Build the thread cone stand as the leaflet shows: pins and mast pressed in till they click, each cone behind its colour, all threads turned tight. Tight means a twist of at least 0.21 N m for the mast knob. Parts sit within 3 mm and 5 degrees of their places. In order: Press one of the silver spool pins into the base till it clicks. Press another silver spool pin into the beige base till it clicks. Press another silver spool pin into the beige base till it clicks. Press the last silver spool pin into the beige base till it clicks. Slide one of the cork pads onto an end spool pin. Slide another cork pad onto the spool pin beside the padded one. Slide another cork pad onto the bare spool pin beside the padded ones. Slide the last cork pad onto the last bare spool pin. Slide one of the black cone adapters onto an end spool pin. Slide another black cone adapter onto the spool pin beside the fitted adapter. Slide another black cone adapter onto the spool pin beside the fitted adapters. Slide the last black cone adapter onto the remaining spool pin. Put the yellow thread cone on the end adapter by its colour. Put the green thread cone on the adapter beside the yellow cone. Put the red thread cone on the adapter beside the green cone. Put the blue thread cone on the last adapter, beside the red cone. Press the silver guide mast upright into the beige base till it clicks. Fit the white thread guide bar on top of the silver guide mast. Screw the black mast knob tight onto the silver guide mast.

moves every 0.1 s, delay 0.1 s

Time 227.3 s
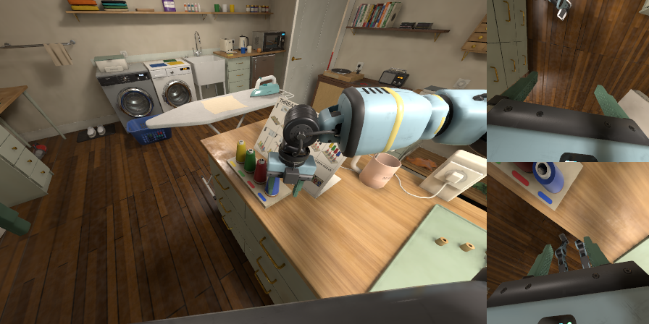C542 R525600324496600498599503487060e598531300 L392570273500600500414500448110e351546216

B490484520
B491487516
B493489513
B496492509
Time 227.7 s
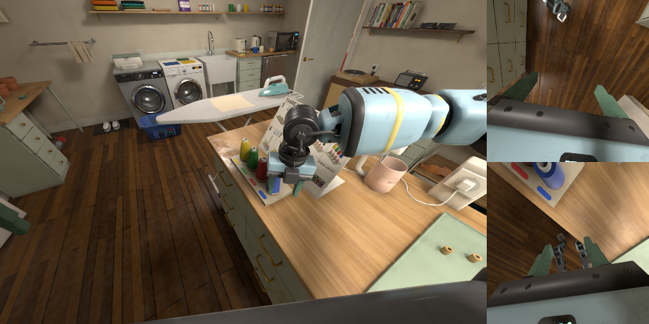C542 R525600324496600498599503487060e598531300 L392570273500600500414500448110e351546216

B497495506
hold
hold
hold
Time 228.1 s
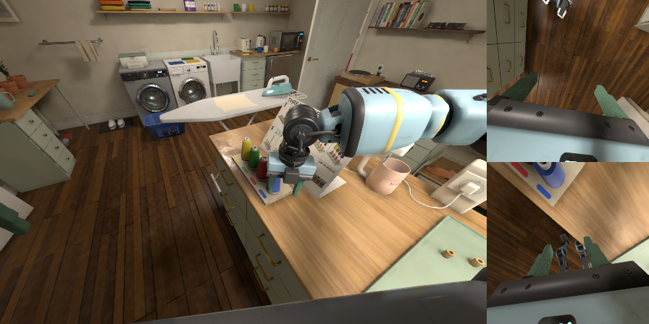C542 R525600324496600498599503487060e598531299 L392570273500600500414500448110e351546216

hold
hold
hold
hold
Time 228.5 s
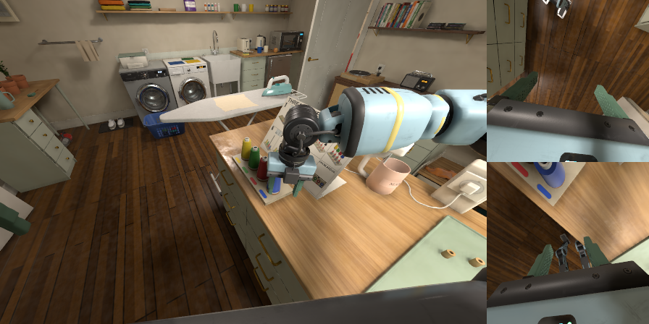C542 R526600324496600498599503487060e598531299 L392570273500600500414500448110e352546216

hold
R507497498501497501500
R516494494502494502500
R528497490502490504500
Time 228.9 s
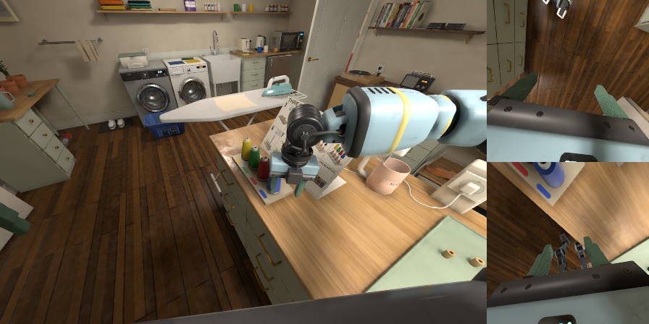C542 R528599323496600499599504490060e600531298 L392570273500600500414500448110e352546216

R538503487503486505500
R543507485504484506500
R543508484504483506500
R543509483504482505500
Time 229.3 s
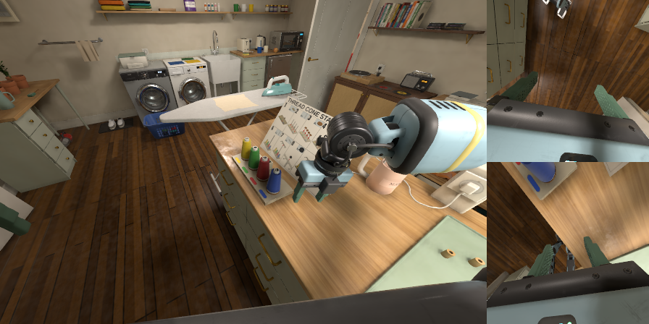C542 R544600317487599503598512512060e618535286 L392570273500600500414500448110e351546216

R542509482504483505500
R541509481503483506500
R541508480503483506500
R540508479504483506500
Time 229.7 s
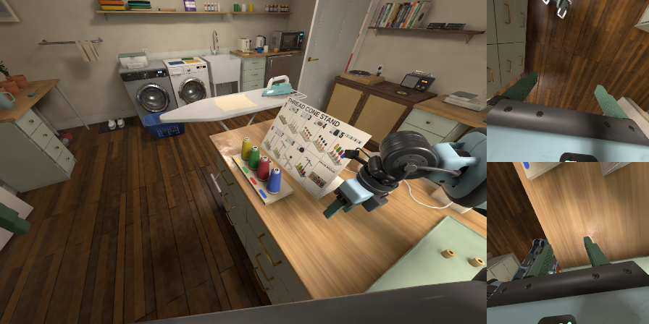C542 R563604309478597505590519539060e635544264 L392570273500600500414500448110e352546216

R539508478504482506500
R538508476504482506500
R537508475504483505500e505517444
R535509474503483505500e501518447
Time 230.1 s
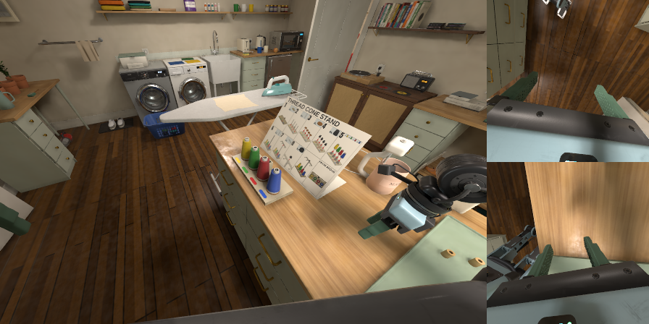C542 R580608299468594505575523562060e643552238 L392570273500600500414500448110e352546216

R534508473503482506466e498518452
R533508471504482506500
R532508469504482506500
R531508467504483506500e490510459
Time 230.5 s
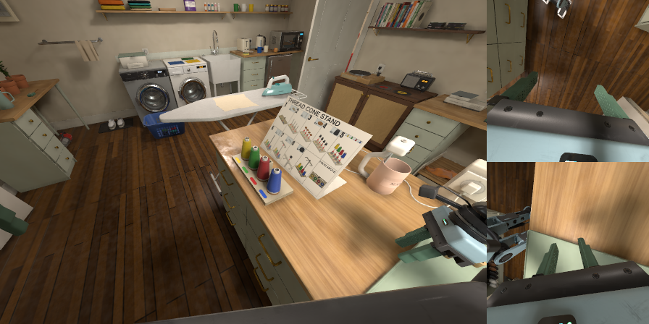C542 R595611286459591501554523581031e642559215 L392569272500600500414500448110e352545215

R529508467504483506500e489510464
R528508465504482506500e488508469
R527509463503482506500e488506471
R526507462504482506500e487506473
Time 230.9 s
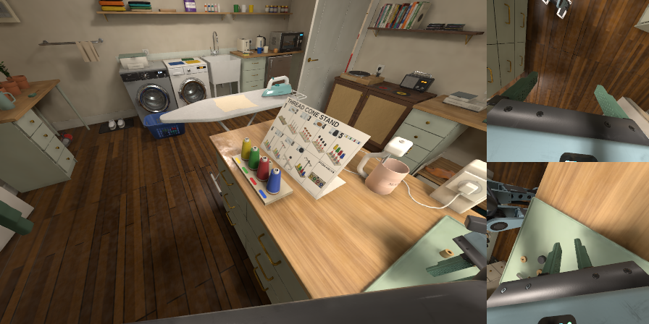C542 R608616271451587495529521593026e637564198 L392571273500600499414499448110e351545216

R525507461504482506500
R524508459504483506500e491488480
R523507459504483506500e494475482
R523508457504482506500e495473486
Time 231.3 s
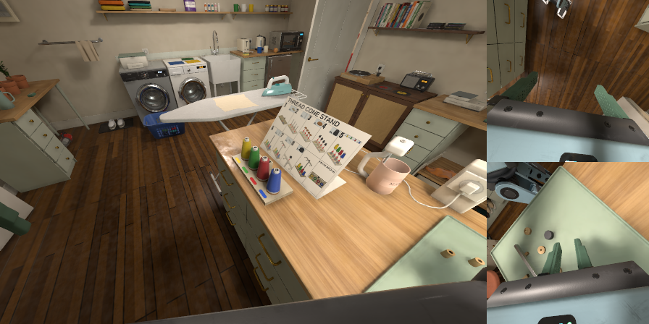C542 R619619253446583488502515599026e632563187 L392570273500600500414500448110e351546216

R522508457504482507500e497470491
R521507456504483507500e497472493
R521507456504483506500e497475495
R520509457504483506500e497485496
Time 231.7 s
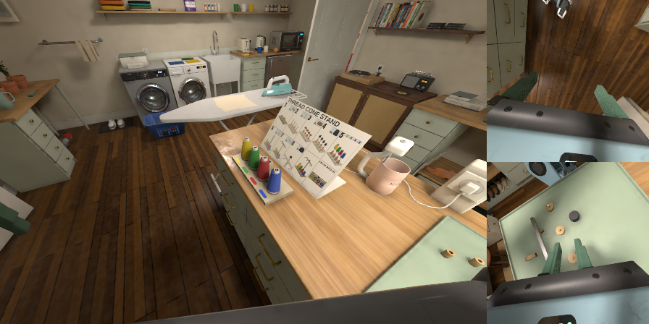C542 R629623234442579479475507597026e630551182 L392570273500600500414500448110e352546216

R518510460504484505500e498489498
R514511471503489504500e501489503
R509511482501493502500
R504508492500496501500
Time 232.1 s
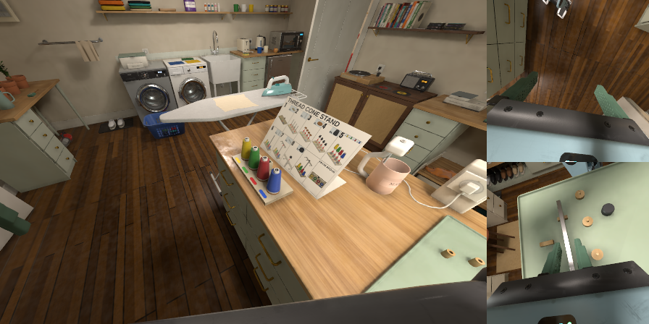C542 R636627218442577472456500590026e629544181 L392570273500600500414500448110e352545216

hold
hold
hold
hold
R502508503501500500500
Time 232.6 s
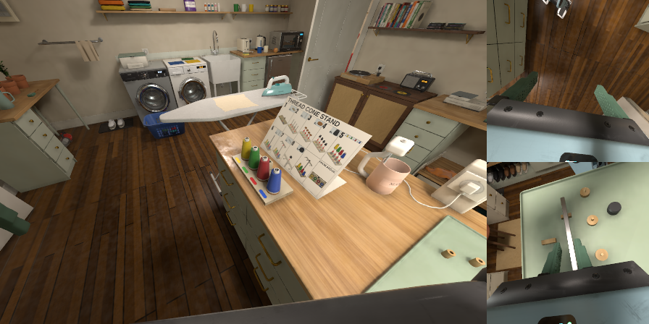C542 R637629217443576470454500589026e630544182 L392570273500600500414500448110e352546216

R503517505501501501500
R503522504
R501522501501500500474
R500514500
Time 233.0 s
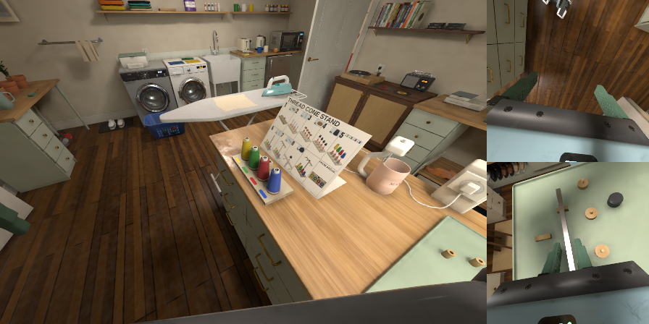C542 R638636219442576471455499589026e632548185 L392570273500600500414500448110e351546216

R500505500500500500500
hold
hold
R500502500
hold
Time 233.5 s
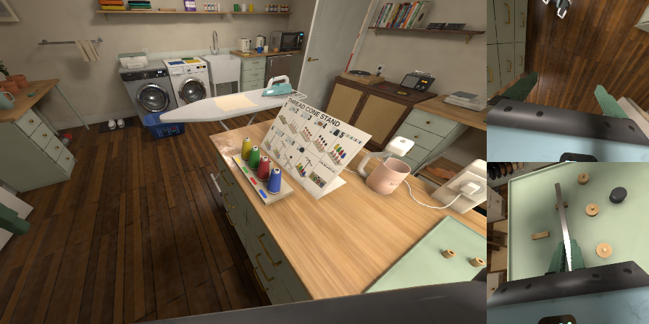C542 R638638218442576472455499589011e633549186 L392570273500600500414500448110e352546216

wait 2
R500492500
R498483503501499500500e496494493
R490478516504497499500e495493491
R482478529508494497500e496494494
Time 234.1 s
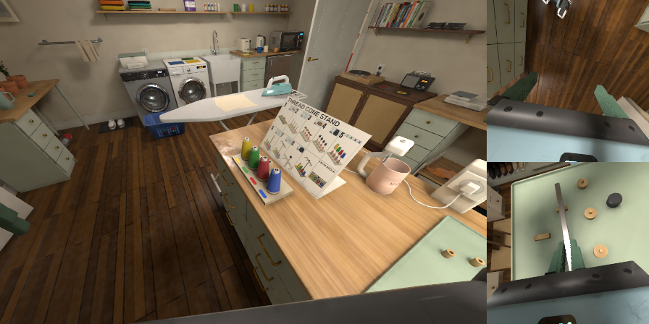C542 R637634220442577472454497589011e632548185 L392570273500600500414500448110e351546216

R477483539510492496500e499497499
R475488543512492497500e502502503
R474490546513491497500e504505506
R473490545513491497500e506507510
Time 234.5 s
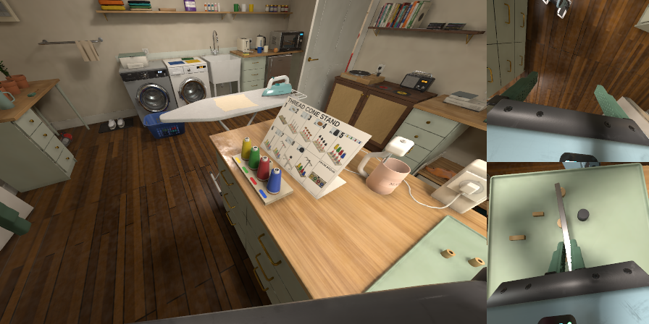C542 R627627238450584479443487581011e631547184 L392570273500600500414500448110e352546216

R473490546513491496500e508507515
R473490546513491496500e509507517
R473490546512491496500e511508521
R473489546513491497500e511509525
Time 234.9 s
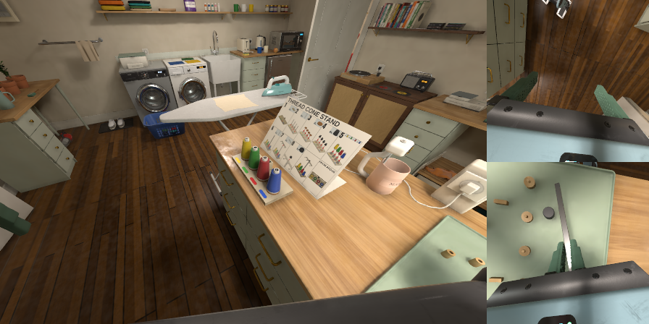C542 R615622258458590489431477568011e635549189 L392570273500600500414500448110e352545216

R473490546513491497500e512506529
R473490546513491496500e512504533
R473489546513491496500e511503536
R472489545512491496500e510503538
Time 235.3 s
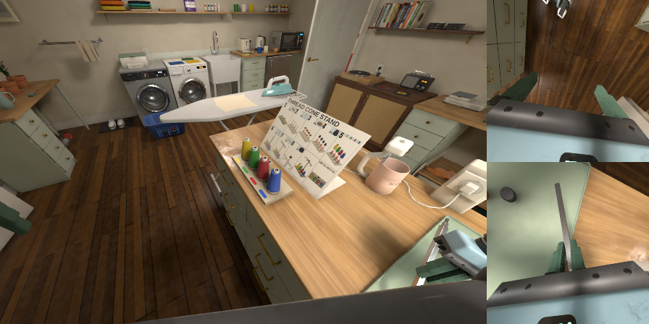C542 R603618279465594501420470553011e640552203 L392570273500600500414500448110e351546216

R472489546513491496500e508502541
R472489546513491497500
R472489545512491497500
R472489545512491496500
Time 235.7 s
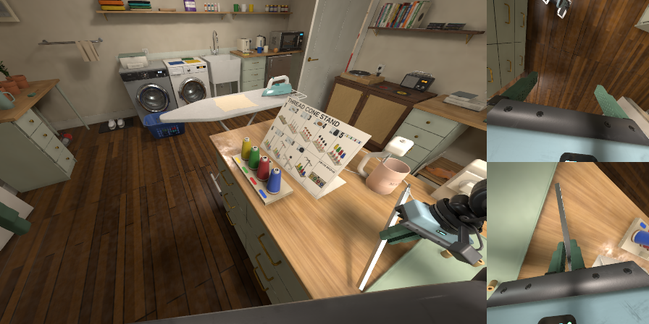C542 R590612299469594514412466535011e644553222 L392570273500600500414500448110e351546216

R471488546513491496500
R471488546513491496500
R471489545513491496500
R471489545513491497500
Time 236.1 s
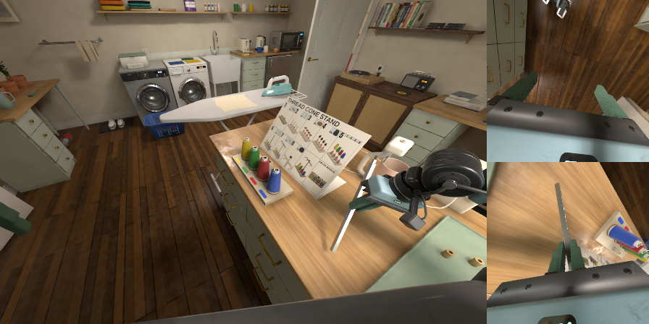C542 R577607319473592528407468516011e642551243 L392570273500600500414500448110e352546216

R471488545513491497500
R471488545513491496500e483493542
R470488545513491496500
R470487545513491496500
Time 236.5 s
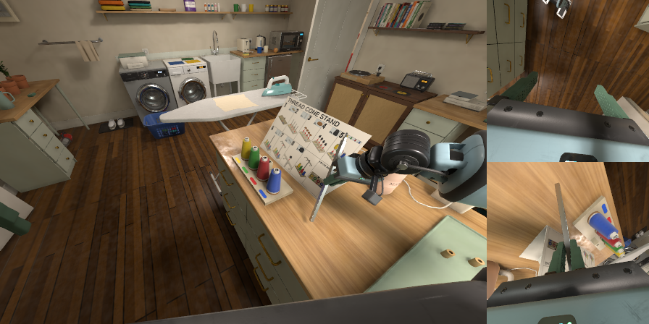C542 R564602339473587541404472496011e636549262 L392570273500600500414500448110e351546216

R470487545513491496500
R470487545513491496500
R470488545512491496500e475495532
R471488545512491496500e473495530
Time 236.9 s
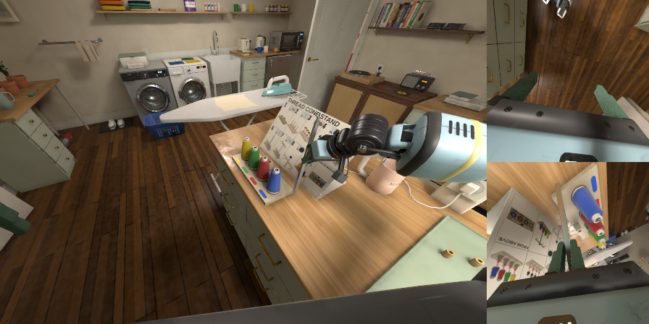C542 R550596359472580553404481478011e626547279 L392570273500600500414500448110e351546216

R470487545513491496500e472497528
R470487544513491496500e471498526
R472490542512492496500
R474491539512492497500
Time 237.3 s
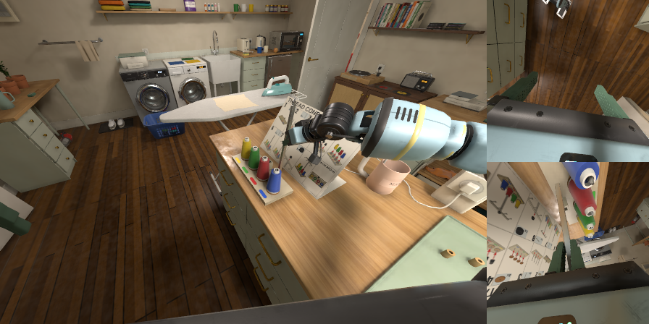C542 R536591378468571563408492463011e613546292 L392570273500600500414500448110e352546216

R481498530509494497500
R489503519506497498500
R496503509
R500501503501499500500
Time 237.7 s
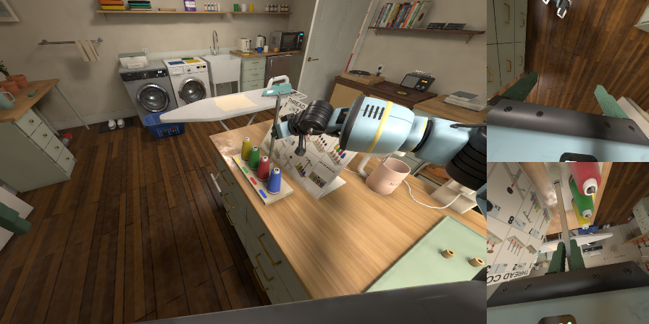C542 R529590389466565568410500455011e603547299 L392570273500600500414500448110e352546216

hold
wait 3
R500500499
hold
hold
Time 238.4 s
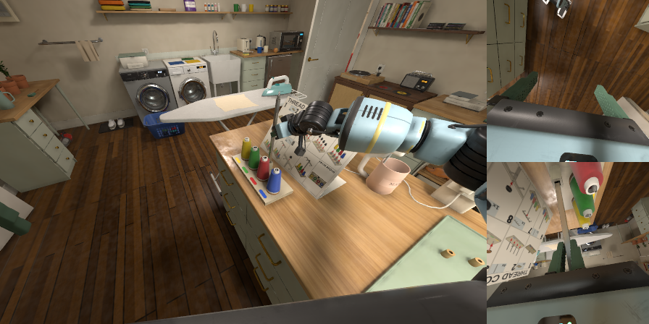C542 R529590390466564568411500455011e603548299 L392570273500600500414500448110e352546216

hold
R502498499499500500500
R502496499499500501500
R501498499499500501500
R501502500
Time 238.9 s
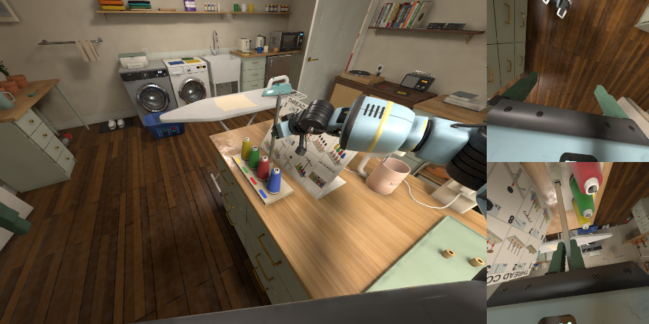C542 R529589389465565568411499455011e603547299 L392570273500600500414500448110e352546216

R500504501
R499503501
R499503502
R499504502
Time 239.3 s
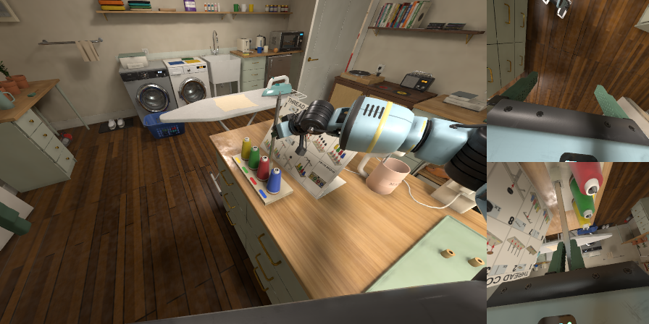C542 R529590390465565567411499455011e603548299 L392570273500600500414500448110e352546216

R500503501
R500502501
R500503500
R500503499
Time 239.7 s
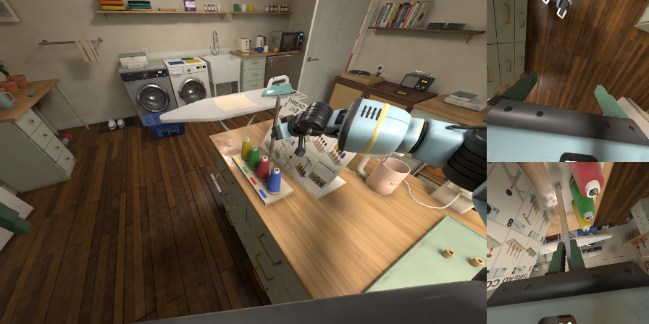C542 R529592390465565567411499455011e603548300 L392570273500600500414500448110e352546216

hold
R501500500
hold
hold
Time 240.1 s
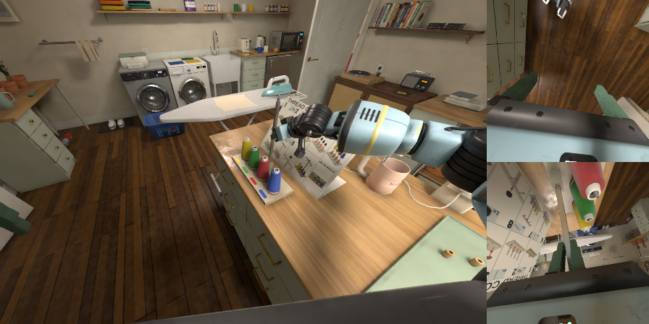C542 R529593390465565567411499455011e603549300 L392570273500600500414500448110e352546216

R500504499
R500509499
R500516499
R500519500
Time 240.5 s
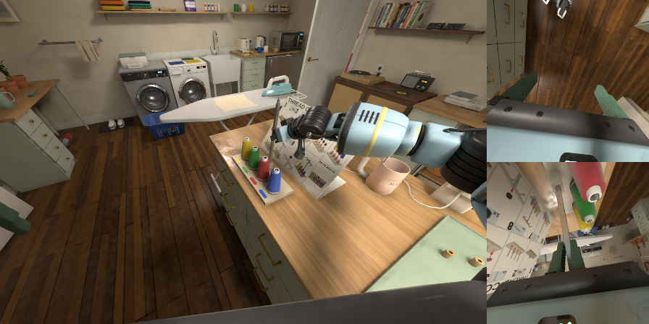C542 R529595390465565567411499455011e603550300 L392570273500600500414500448110e352546216

R500515500
R501510500
R501511499
R501514500
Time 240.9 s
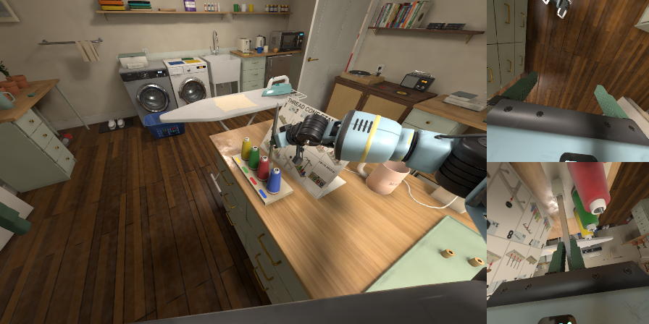C542 R529600390465565568411499455011e603553300 L392570273500600500414500448110e352546216

hold
hold
R502506501
R502500501
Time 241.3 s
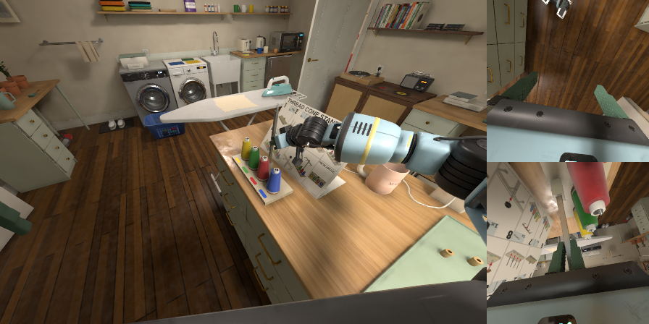C542 R529600390464563569411499454011e603554300 L392570273500600500414500448110e352546216

R501498501
hold
hold
hold
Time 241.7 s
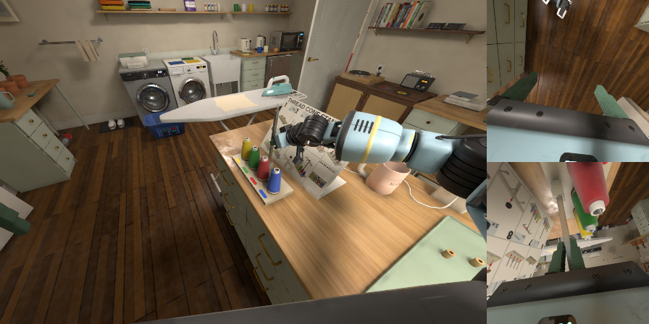C542 R529600389465565567411499454011e603553299 L392570273500600500414500448110e352546216

R501499501500501500523
hold
R501499501
hold
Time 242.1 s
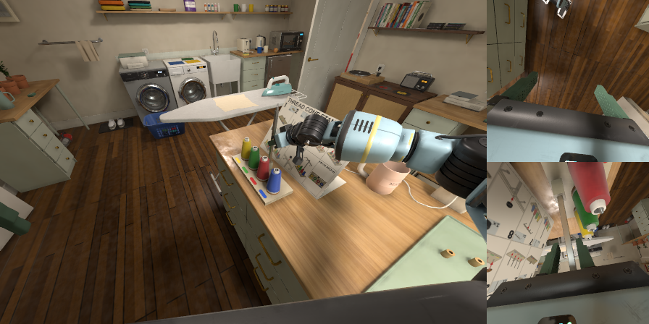C542 R529600390465565568411499455034e603553300 L392570273500600500414500448110e351546216

R501499499
R503495494
R506488488
R510482482e517487489
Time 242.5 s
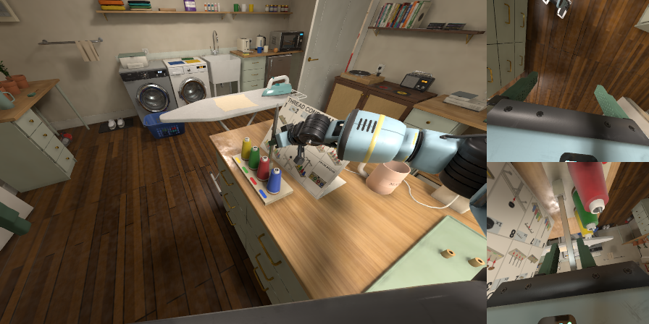C542 R530598388465565568411499455034e604552299 L392570273500600500414500448110e352546216

R514480478499501501503
R521484477498506504500
R527492477496511507500
R532500476495514508500
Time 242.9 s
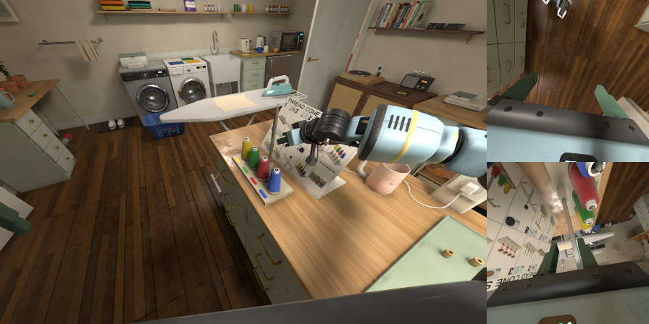C542 R538591378467565569408495461037e613548293 L392570273500600500414500448110e352546216

R535505475495515509500
R535508475495516510500
R535508475495516510500
R535509474495516509500
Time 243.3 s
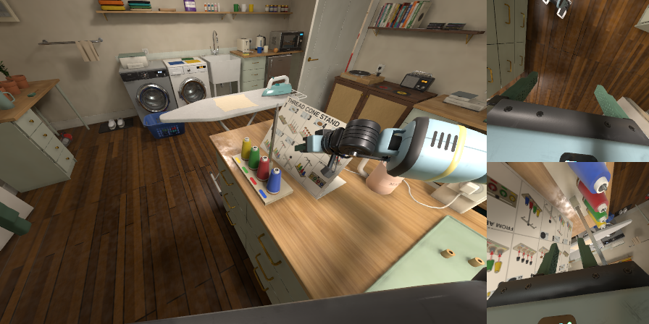C542 R553593367474566571404478484037e625550281 L392570273500600500414500448110e351546216

R535509474495515509500
R535508475495515509500
R535508474495516510500
R535508474495516510500
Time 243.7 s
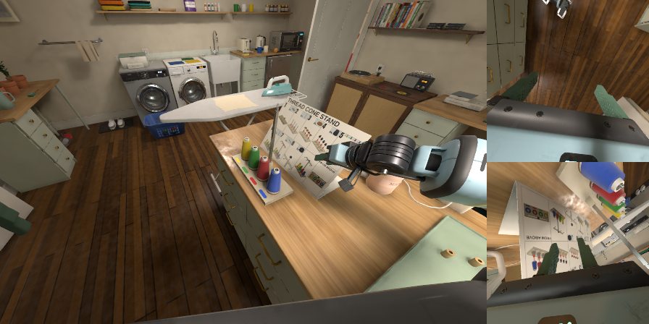C542 R568597355481568571407464509037e634552267 L392570273500600500414500448110e351546216

R535508474495516509500
R534508474495515509500
R534509474495515509500
R535509474495516509500
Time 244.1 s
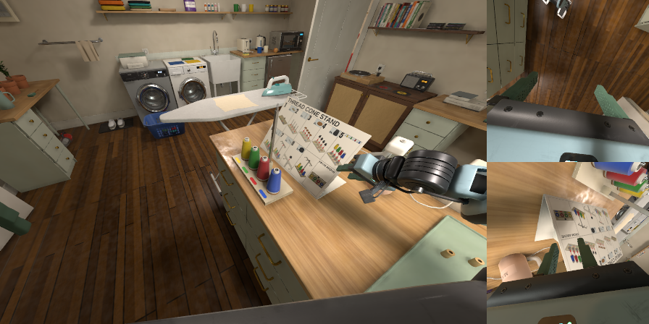C542 R584600344487571570418453533037e641552250 L392570273500600500414500448110e352546216

R535509473495516509500
R535509473495515510500
R534508473495515510500e503499461
R534509473494516509500e501501463
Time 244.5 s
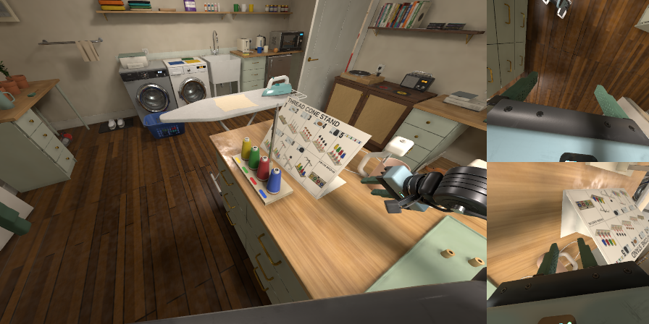C542 R600604332493574567437445555037e644550233 L392570273500600500414500448110e352546216

R534509474494516509500
R535509473495516509500
R535508473495515509500
R534508473495515509500
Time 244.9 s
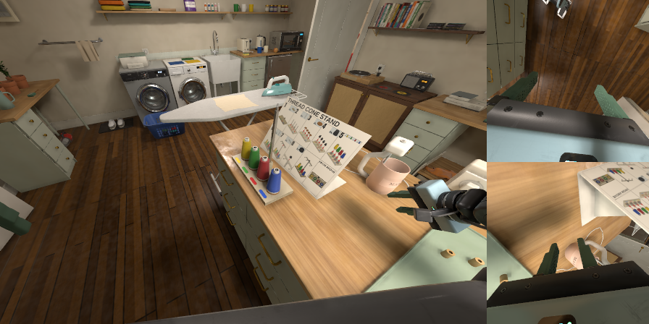C542 R615608320497579562461442572037e643550217 L392570273500600500414500448110e352546216

R534509473495516510500
R534509473494516510500e493499473
R534508473494515509500
R534508473495516509500
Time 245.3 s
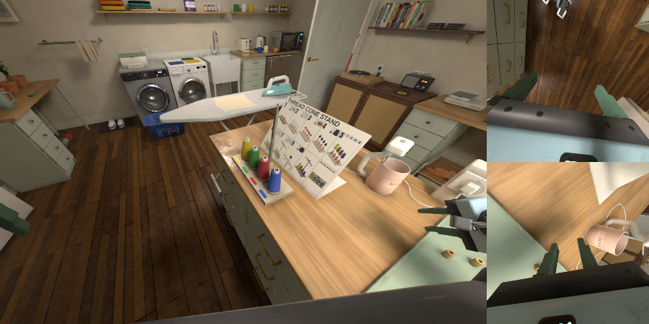C542 R630612307499583556488445582037e641548204 L392570273500600500414500448110e352545216

R534508473495516509500
R533509473495515509500e494500484
R533509473495515509500e494502485
R534509473495516510500e495501488
